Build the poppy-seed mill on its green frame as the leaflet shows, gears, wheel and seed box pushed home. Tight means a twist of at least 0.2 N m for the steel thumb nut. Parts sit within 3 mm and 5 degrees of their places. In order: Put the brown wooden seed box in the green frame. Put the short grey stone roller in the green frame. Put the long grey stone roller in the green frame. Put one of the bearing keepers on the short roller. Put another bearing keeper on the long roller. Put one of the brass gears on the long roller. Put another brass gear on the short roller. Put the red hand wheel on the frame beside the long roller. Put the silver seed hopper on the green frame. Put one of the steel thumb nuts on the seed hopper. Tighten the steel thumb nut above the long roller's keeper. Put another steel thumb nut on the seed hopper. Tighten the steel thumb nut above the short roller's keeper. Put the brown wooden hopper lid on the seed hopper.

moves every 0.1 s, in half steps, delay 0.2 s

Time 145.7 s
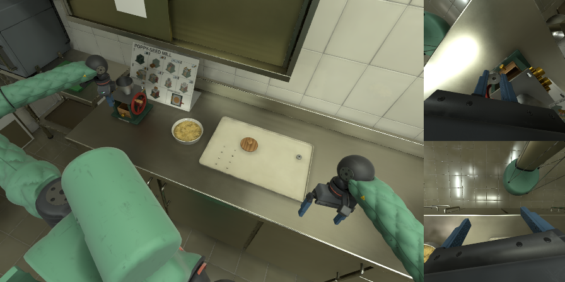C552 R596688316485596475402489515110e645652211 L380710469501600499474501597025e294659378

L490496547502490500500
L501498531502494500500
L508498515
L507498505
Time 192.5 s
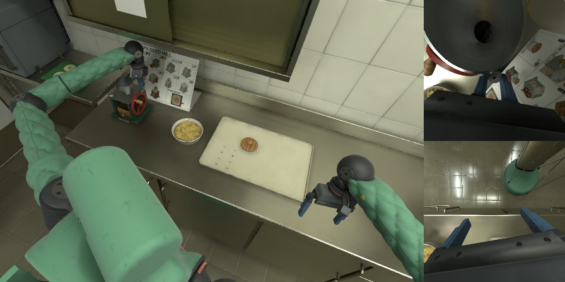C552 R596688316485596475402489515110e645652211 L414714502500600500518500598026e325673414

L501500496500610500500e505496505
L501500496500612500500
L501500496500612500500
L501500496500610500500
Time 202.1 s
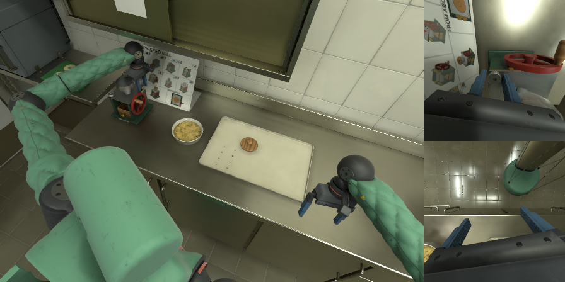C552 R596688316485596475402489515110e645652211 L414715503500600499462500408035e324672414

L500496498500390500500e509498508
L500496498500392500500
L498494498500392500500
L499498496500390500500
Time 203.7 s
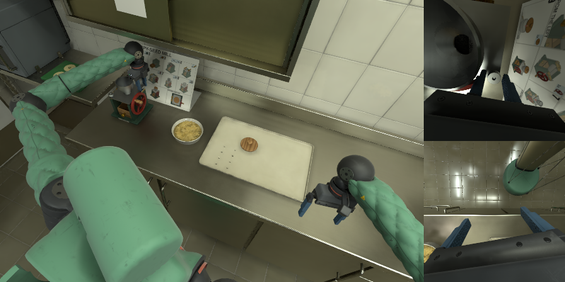C552 R596688316485596475402489515110e645652211 L414715503500600500529500596035e324673413

L498496498500590500500
L498496498502610500500e511496510
L500496500502610500500
L500496500500610500500
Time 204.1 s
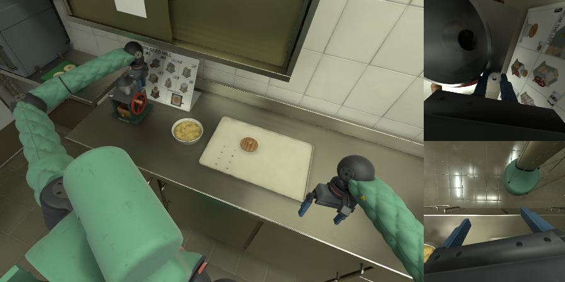C552 R596688316485596475402489515110e645652211 L414715502500600499553500585026e324673413

L500496500500610500500
L500496500502612500500
L500496500502612500500
L502496500502612500500
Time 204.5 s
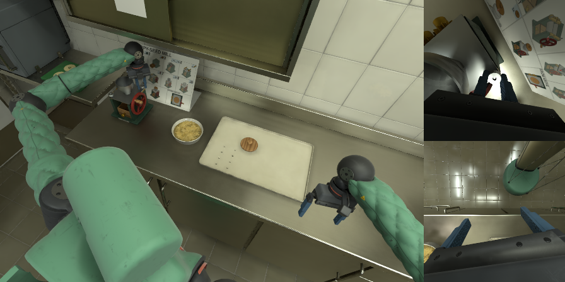C552 R596688316485596475402489515110e645652211 L413715502500600499598500520026e324673413

L502496500500612498500e509498508
L502496500500612498500
L502496500502614498500
L504496501502614498500
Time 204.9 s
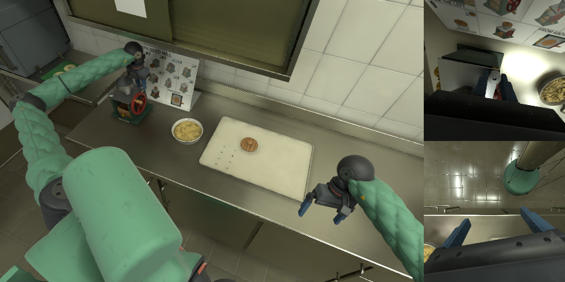C552 R596688316485596475402489515110e645652211 L413715502500600499583500444026e324672413

L504496501500610498500
L504496499500612498500
L504496499500610498500e509500508
L504496499500612498500
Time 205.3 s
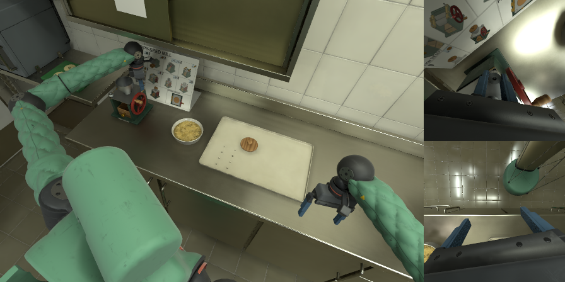C552 R596688316485596475402489515110e645652211 L413715503500600499515499401026e324672413

L505494497500612498500
L505494497500610498500
L505494497500612498500
L505494497500612498500e509498508
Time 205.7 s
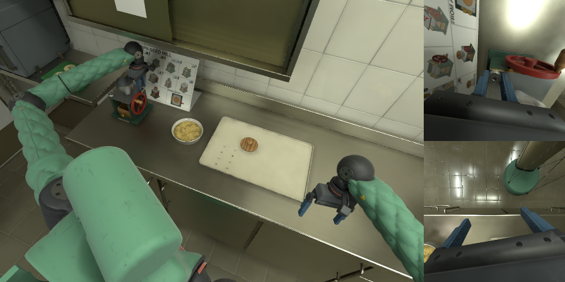C552 R596688316485596475402489515110e645652211 L413715503500600500439500421026e324672413

L505494497500612500500
L503494496500610500500
L503494496500610498500
L503494496500610500500
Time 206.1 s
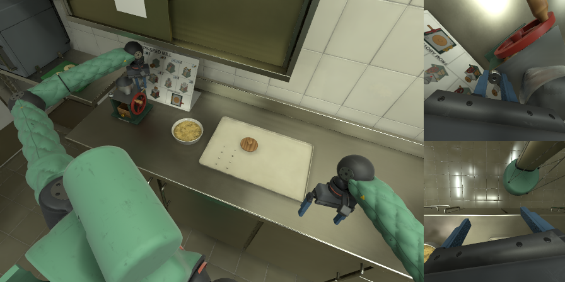C552 R596688316485596475402489515110e645652211 L413715503500600500400500490026e324671414

L503494496500598500500
L503494496500556500500
L501494496
hold
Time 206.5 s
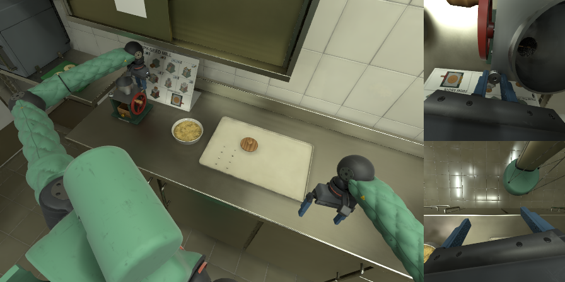C552 R596688316485596475402489515110e645652211 L414715503500600500419500559026e324671414

hold
hold
L501494496500456500510e509498508
L501494496500410500509
L501494496500390500500
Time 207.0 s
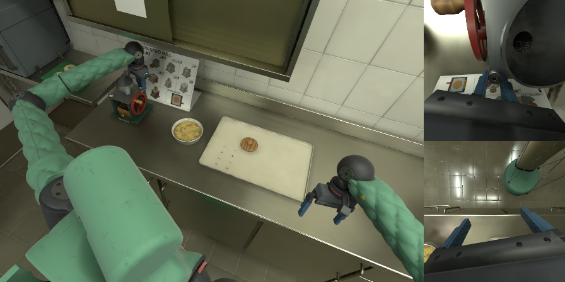C552 R596688316485596475402489515110e645652211 L414715503500600500419500559026e324671414

L501496496500390500500
L500496498500390500500
L500498498500392500500
L500498498500392500500
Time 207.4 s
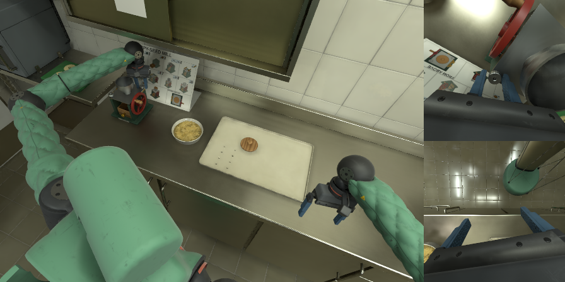C552 R596688316485596475402489515110e645652211 L414715503500600500401500483035e324671414

L500496498500390500500e509498508
L500494498500390500500
L499494496502390500500
L501498496502390500500
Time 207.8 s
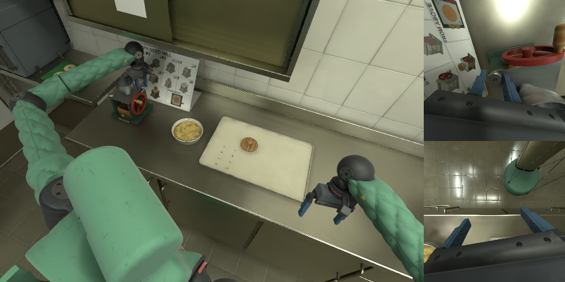C552 R596688316485596475402489515110e645652211 L414715503500600499443499418035e324671414

L500498498500392500500
L500498498500390500500
L500496498500390500500
L500496498500390500500
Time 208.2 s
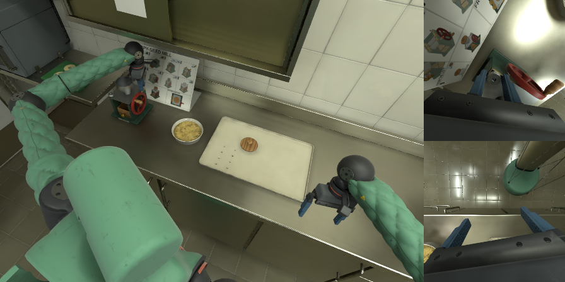C552 R596688316485596475402489515110e645652211 L414715503500600499521499402035e324672414

L501496496500392500500e509500508
L499496496500392500500
L498494498500390500500
L500496498500392500500
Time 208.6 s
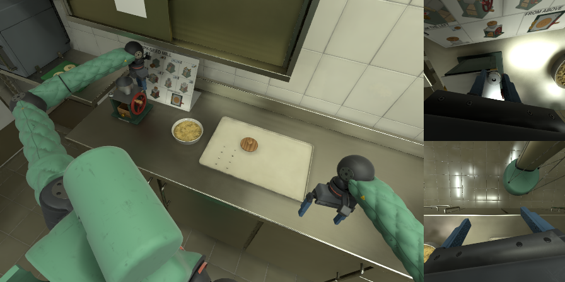C552 R596688316485596475402489515110e645652211 L414715503500600499586500448035e324672414

L500496498500392500500
L500498498500390500500
L500498498500390500500
L501496496500394500500e509500508
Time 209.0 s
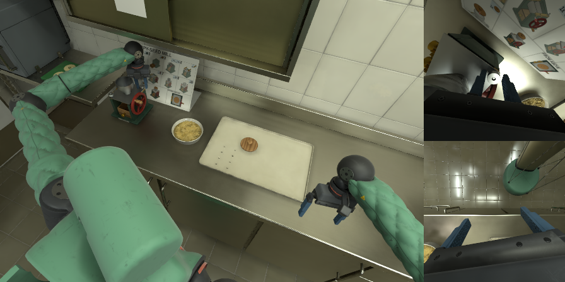C552 R596688316485596475402489515110e645652211 L414715503501600499596500527035e324673413

L501494496500392500500
L500494498500392502500
L500498498500392502465
L500498498500448500500
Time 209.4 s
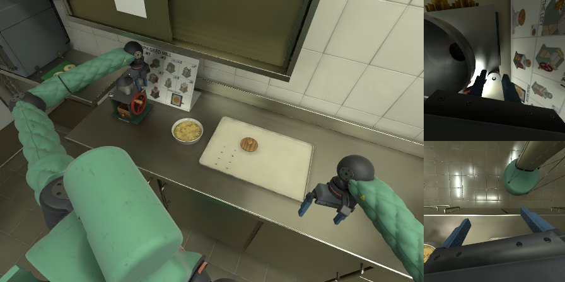C552 R596688316485596475402489515110e645652211 L414715503501600500548500588035e324673414

L499496496500532500500
L499496496500590500500
L500496498500608500500
L500496500500612500500
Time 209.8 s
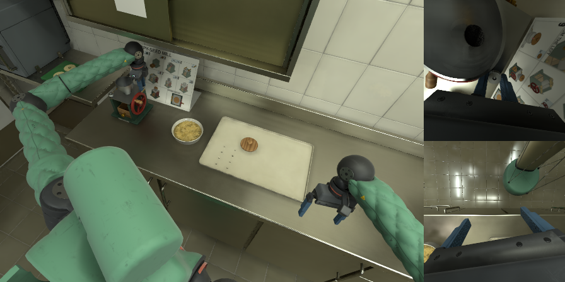C552 R596688316485596475402489515110e645652211 L414715502500600500535500594025e324673413

L500496500500610500500e509496508
L500496500500612500500
L500496500502610498500
L500496500502608498500
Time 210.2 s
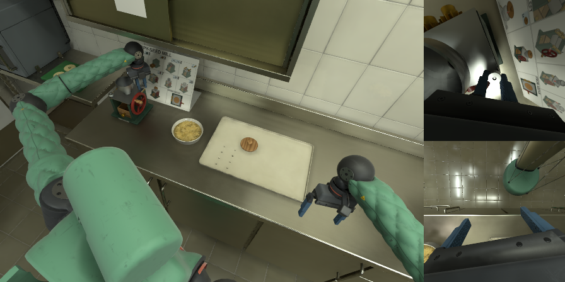C552 R596688316485596475402489515110e645652211 L414715502500600499592500538025e324672414

L502496500500610498500
L502496500500610500500
L502496500502608498500
L504494501502610498500
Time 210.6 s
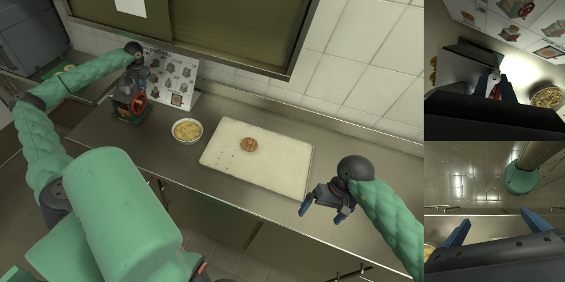C552 R596688316485596475402489515110e645652211 L413715502500600499592500460025e324672414

L502494500500610498500e509498508
L504494499500610498500
L504494499500608498500
L504494499500610498500
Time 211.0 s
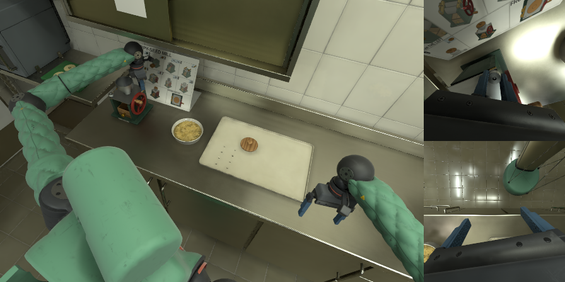C552 R596688316485596475402489515110e645652211 L413715502500600499534499406025e324672413

L504494499500612498500
L504494499500610498500
L505494497500608498500e509498508
L505494497500610498500
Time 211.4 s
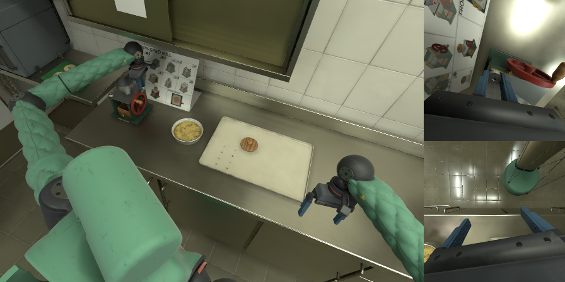C552 R596688316485596475402489515110e645652211 L413715503500600499456499410025e324672414

L505494497500608498500
L505494497500610498500
L503494496500610498500
L503494496500610498500
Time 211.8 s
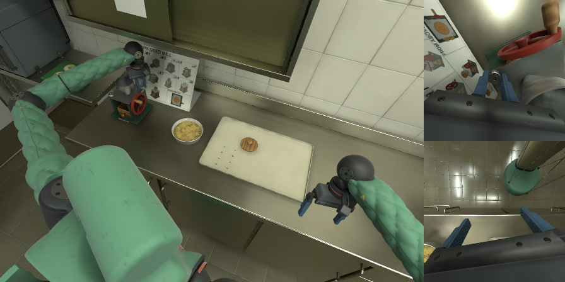C552 R596688316485596475402489515110e645652211 L413715503500600500405500470025e324671414

L503494496500608498500e511496510
L503494496500596498500
L503494496500556500500
hold
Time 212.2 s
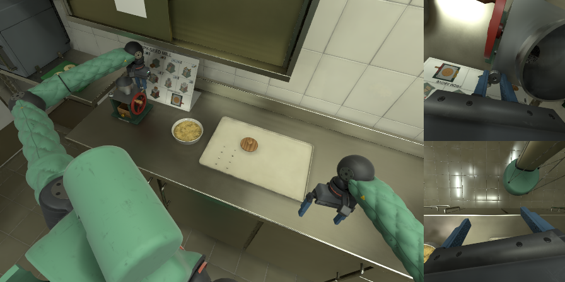C552 R596688316485596475402489515110e645652211 L414715503500600500412500547025e324671414

L501494496
hold
L501494496500486500510
L501494496500446500500
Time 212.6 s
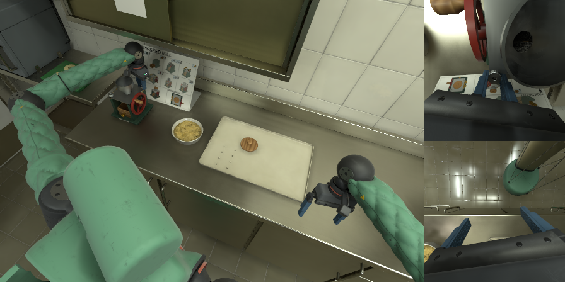C552 R596688316485596475402489515110e645652211 L414715503500600500421500561025e324671414

L501494496500410500500
L501496496500392500500
L500496498500392500500
L500498498500392500500
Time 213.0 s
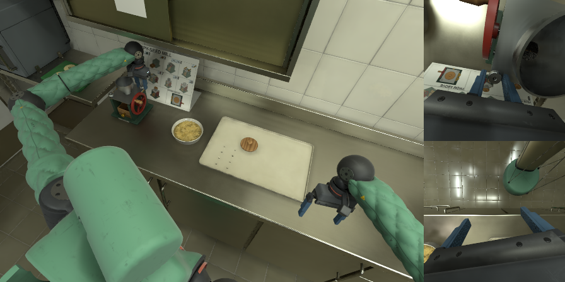C552 R596688316485596475402489515110e645652211 L414715503500600500402500520035e324671414

L500498498500390500500e509498508
L500496498500390500500
L498494498500392500500
L501496496500394500500
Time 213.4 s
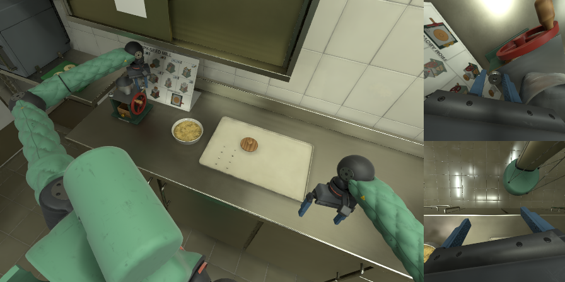C552 R596688316485596475402489515110e645652211 L414715503500600499418500442035e324671414

L500496498502390500500
L500498498502390500500
L500498498500392500500
L501496496500392500500
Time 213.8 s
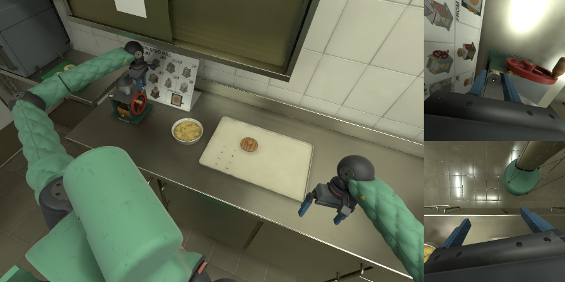C552 R596688316485596475402489515110e645652211 L414715503500600500485500401035e324672414

L501496496500392500500
L498496498500390500500e509500508
L498496498500392500500
L500496498500392500500
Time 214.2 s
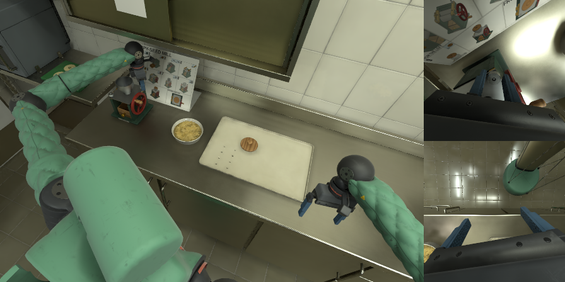C552 R596688316485596475402489515110e645652211 L414715503500600500561500420035e324672414

L501496496500390500500
L500496498500392500500
L500496498500392500500
L500498498500392500500
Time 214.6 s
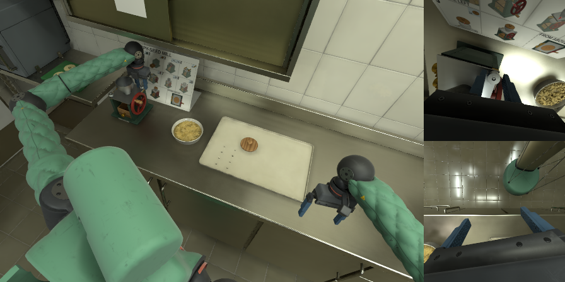C552 R596688316485596475402489515110e645652211 L414715503500600499599500488035e324673414

L501496496500392500500e509500508
L501496496500390500500
L500494498500392500500
L500498498500392500500
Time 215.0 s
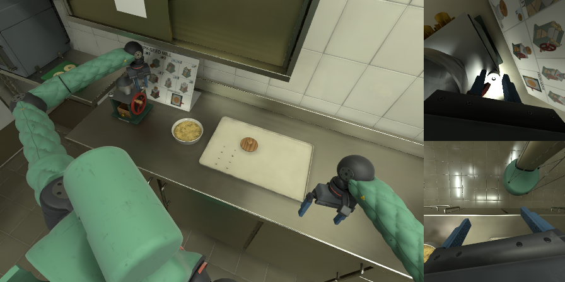C552 R596688316485596475402489515110e645652211 L414715503501600500577500564035e324672413

L498498498500392500500
L498496498500392500500
L500496498500392500500
L501496496500422500500
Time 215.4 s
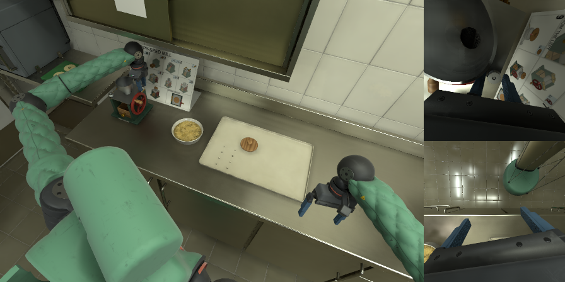C552 R596688316485596475402489515110e645652211 L414715503501600500518500598035e324673413

L501496496500464500500e509498508
L500496498500490500500
hold
L500496498500502500465
